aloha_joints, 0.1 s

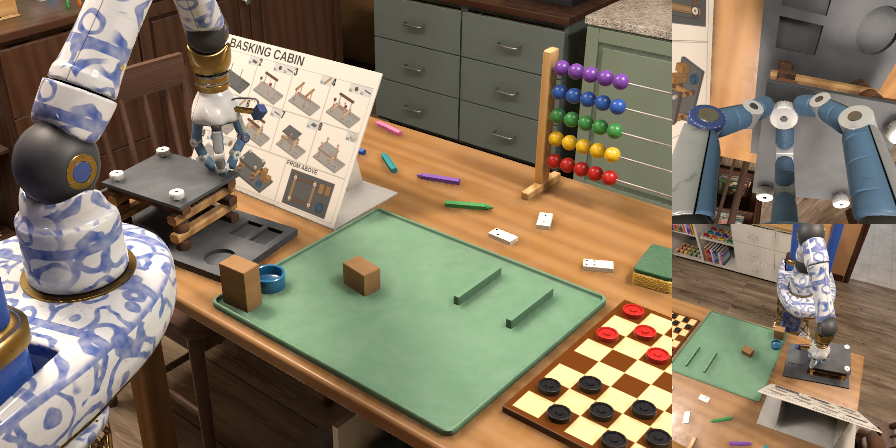R joints 14 35 24 106 -20 43 -129, 512 37 131, 0 0 -100, -87 50 0, 20, tips 0 -18 146, 16 8 146, -15 10 146. Torso joints 532. Base. Camera -786 -801 840, 79 37 -48, 41 -91 -4
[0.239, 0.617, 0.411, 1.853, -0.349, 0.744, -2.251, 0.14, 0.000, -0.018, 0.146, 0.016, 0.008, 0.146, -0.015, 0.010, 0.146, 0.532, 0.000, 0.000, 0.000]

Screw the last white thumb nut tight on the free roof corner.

[0.144, 0.596, 0.288, 1.852, -0.242, 0.729, -1.815, 0.04, 0.000, -0.011, 0.143, 0.005, 0.003, 0.141, -0.006, 0.004, 0.141, 0.532, 0.000, 0.000, -0.001]
